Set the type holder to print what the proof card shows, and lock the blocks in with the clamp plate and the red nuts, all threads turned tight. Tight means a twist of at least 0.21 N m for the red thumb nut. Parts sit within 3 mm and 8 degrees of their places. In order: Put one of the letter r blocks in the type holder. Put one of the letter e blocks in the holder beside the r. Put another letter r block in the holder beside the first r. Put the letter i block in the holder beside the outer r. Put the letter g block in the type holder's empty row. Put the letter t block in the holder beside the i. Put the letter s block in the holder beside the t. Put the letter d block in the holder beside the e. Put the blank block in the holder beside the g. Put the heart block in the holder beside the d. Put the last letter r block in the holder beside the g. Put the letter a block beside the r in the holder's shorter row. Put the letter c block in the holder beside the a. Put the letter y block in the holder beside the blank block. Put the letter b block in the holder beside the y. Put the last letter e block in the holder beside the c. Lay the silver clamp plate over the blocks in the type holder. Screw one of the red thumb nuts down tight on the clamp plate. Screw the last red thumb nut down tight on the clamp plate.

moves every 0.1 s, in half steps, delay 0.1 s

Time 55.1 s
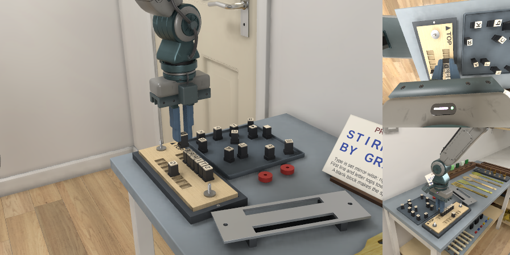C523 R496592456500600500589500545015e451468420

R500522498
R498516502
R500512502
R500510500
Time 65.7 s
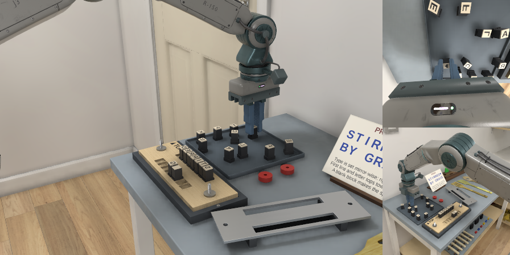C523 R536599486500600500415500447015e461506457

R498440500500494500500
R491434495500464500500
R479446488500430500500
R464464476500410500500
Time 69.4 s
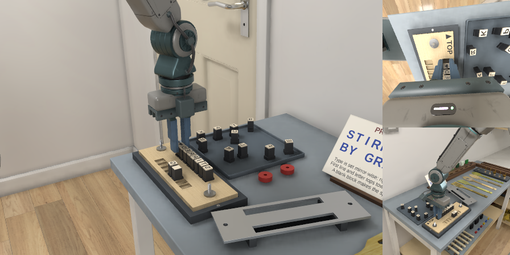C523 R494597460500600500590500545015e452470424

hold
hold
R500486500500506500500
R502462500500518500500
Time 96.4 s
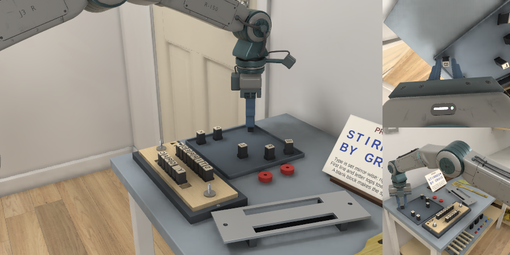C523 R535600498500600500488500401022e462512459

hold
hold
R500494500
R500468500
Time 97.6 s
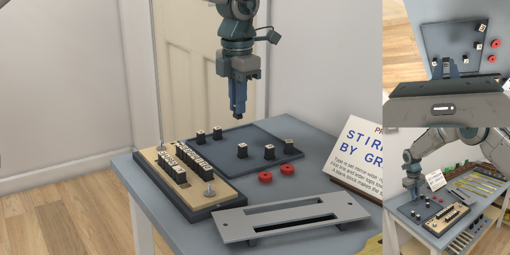C523 R524584476500600500555500416015e455482444

R453500416500430500500
R453498416500430500500
R455498416500430500500
R455498416500430502500
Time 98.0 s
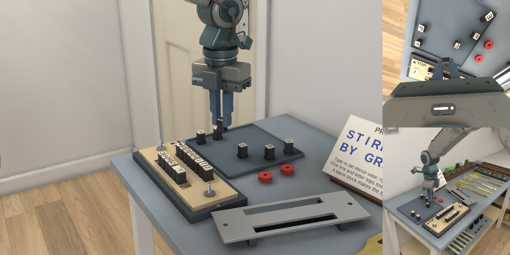C523 R514584458501600500589500455015e451471431

R455498416500430502500
R455498416500430500500
R455500418502430500500
R456502423502434500500
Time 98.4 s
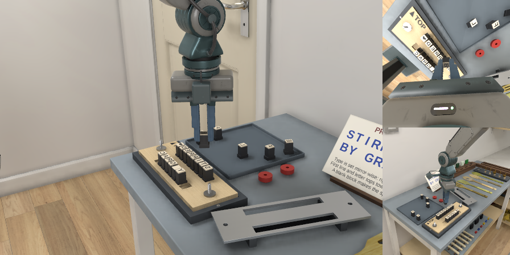C523 R502584438500600500599500512015e447464416

R462506427500438500500
R470514444500450500500
R480518464500464500500
R490512481500480500500
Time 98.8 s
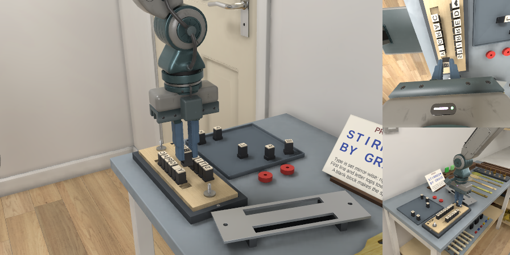C523 R497587428500600500591500542015e445461407

hold
hold
hold
R502518500
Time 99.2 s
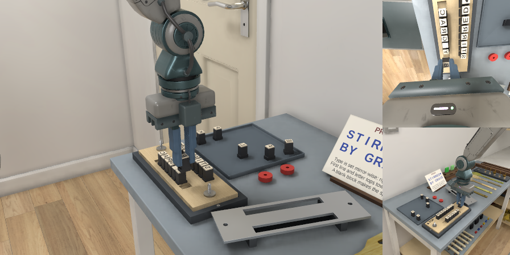C523 R496588427500600500589500545015e445461407

R502534500
R502536500
R500526500
R498518502
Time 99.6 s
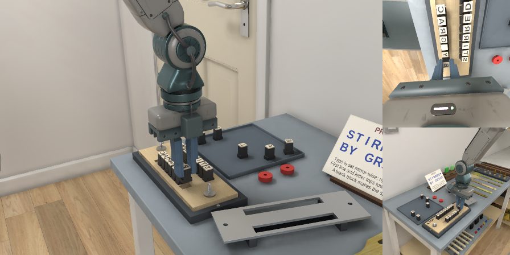C523 R497594427500600500589500545015e449465408

R498514502
R500510500
R500508498
R500506500
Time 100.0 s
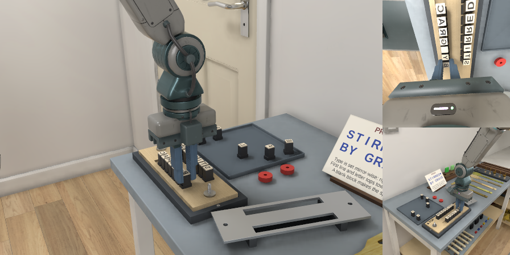C523 R497596427500600500589500545015e451466408

hold
R500500500
hold
R500500500500500500510
hold
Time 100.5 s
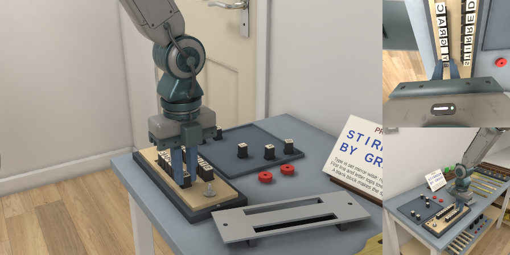C523 R497597427500600500590500545020e451466408

R502496500
R506474503500502500500
R517452512500504500500
R547458531500510500500
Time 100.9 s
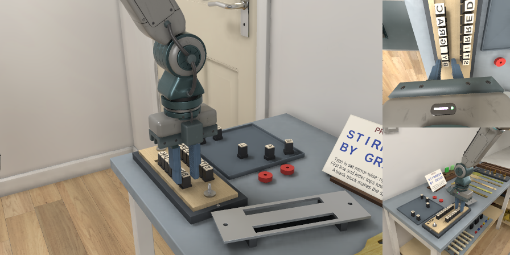C523 R498591428500600500590500543025e448464408

R577478553500518502500
R593494565500520502500
R595498567500520500500
R593500565500522500500
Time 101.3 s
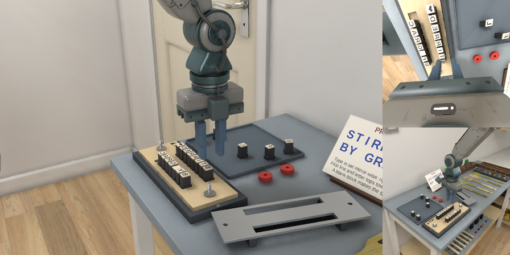C523 R517588441499600500595500530025e457472415

R595502567498522498500
R597502567498520498500
R595502567500520498500
R592504563502520500500
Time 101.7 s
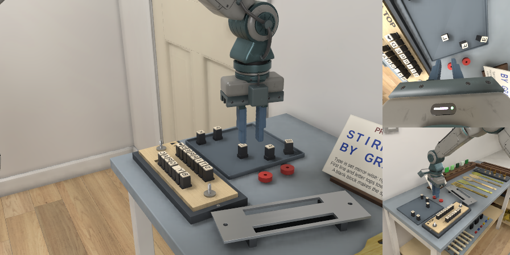C523 R535588453500600499599501517025e467488425

R584506558500520498500
R567512544500516498500
R547516531500510498500
R525512513
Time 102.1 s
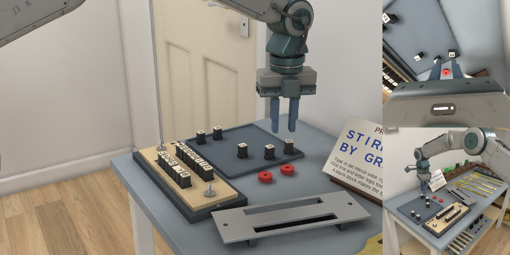C523 R550590464499600500600501504025e475507432

R509504505500502498500
hold
hold
R498516502500498500500
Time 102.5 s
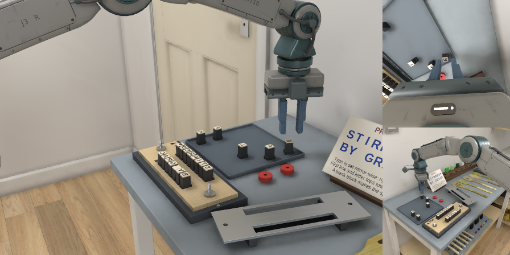C523 R553591465500600500600500502025e475509433

R494532501
R496538502500498500500
R498530500
R500520500
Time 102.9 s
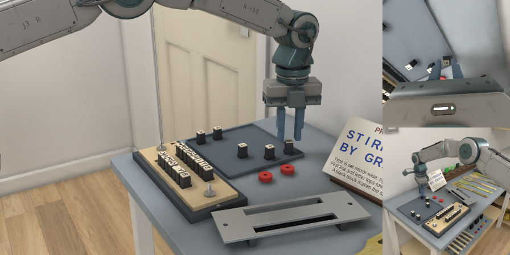C523 R552597466500600500600500504025e476512433

R500510500500500500476
hold
hold
hold
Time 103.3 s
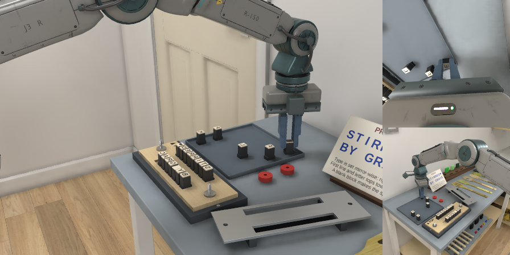C523 R552600466500600500600500504015e476513433

R500494498
R500466500
R494436499502498500500
R462428494500492500500
R423440487500484500500
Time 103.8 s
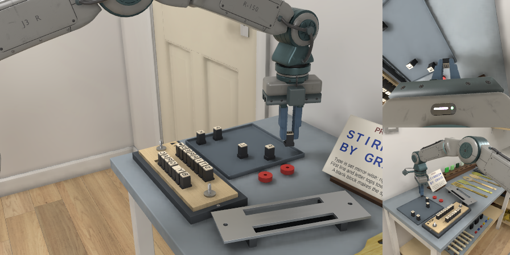C523 R549589465500600500600500506015e473503432

R391462484500480500500e438374481
R377484480500478500500e434388482
R374496478500478502500
R372498477500480502500
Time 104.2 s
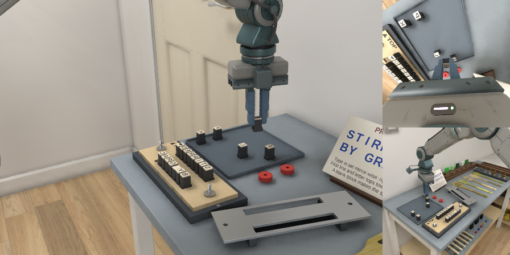C523 R527584462501600500598499520015e459478427

R372500477500480502500
R373500482500478502500
R377502480500478502500
R385504481500482502500
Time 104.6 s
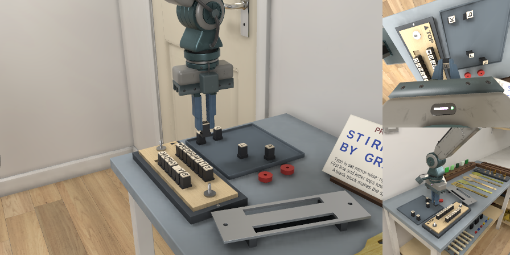C523 R500584458501600500594499535015e445464423

R411512484500486502500
R439520489500488502500
R468516496
hold
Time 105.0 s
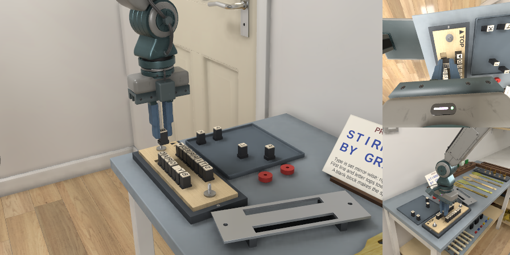C523 R483587455500600500590500545015e440460422

hold
hold
R502516498
R502532496
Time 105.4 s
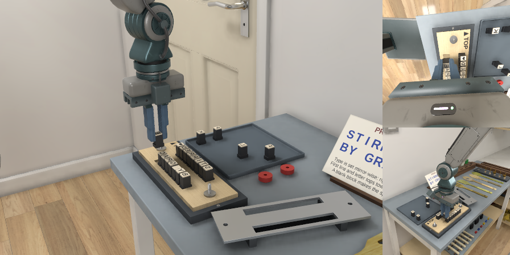C523 R483588455500600500590500544015e441461422

R502534496
R500526498
R500520500
R500514502
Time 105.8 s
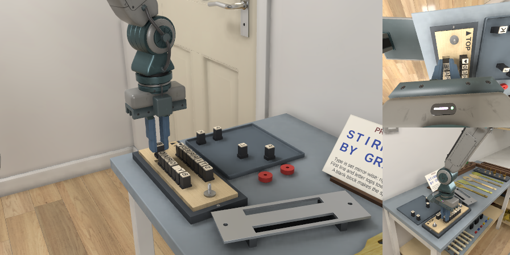C523 R483594454500600500590500545015e445464424

R500510500
R500508500
R500506500
hold
